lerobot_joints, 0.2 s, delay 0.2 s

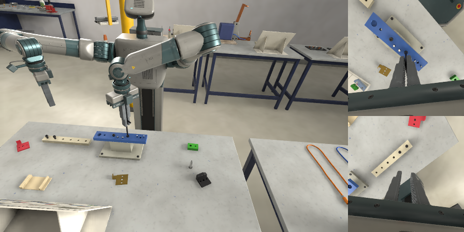R joints 120 71 -104 126 -74 96 102, 443 -380 207, 0 0 -100, -74 -68 0, 24. L joints 121 14 -114 106 116 -69 132, 525 5 184, 0 0 -100, -79 62 0, 5. Torso joints 680. Base. Camera 1182 224 724, -81 0 -59, -5 100 6
{"right_j1.pos": 120.0, "right_j2.pos": 70.9, "right_j3.pos": -103.9, "right_j4.pos": 126.1, "right_j5.pos": -73.6, "right_j6.pos": 95.9, "right_j7.pos": 102.2, "right_grip.pos": 19, "left_j1.pos": 120.8, "left_j2.pos": 14.4, "left_j3.pos": -113.6, "left_j4.pos": 106.1, "left_j5.pos": 116.2, "left_j6.pos": -69.3, "left_j7.pos": 132.4, "left_grip.pos": 4, "t1.pos": 679.9, "forward.pos": 0.0, "left.pos": 0.0, "turn_left.pos": 0.0}

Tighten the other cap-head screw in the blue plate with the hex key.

{"right_j1.pos": 120.0, "right_j2.pos": 70.9, "right_j3.pos": -103.9, "right_j4.pos": 126.0, "right_j5.pos": -73.6, "right_j6.pos": 95.9, "right_j7.pos": 102.2, "right_grip.pos": 19, "left_j1.pos": 121.9, "left_j2.pos": 14.0, "left_j3.pos": -115.2, "left_j4.pos": 106.4, "left_j5.pos": 116.7, "left_j6.pos": -67.5, "left_j7.pos": 144.0, "left_grip.pos": 0, "t1.pos": 679.9, "forward.pos": 0.0, "left.pos": 0.0, "turn_left.pos": 0.0}
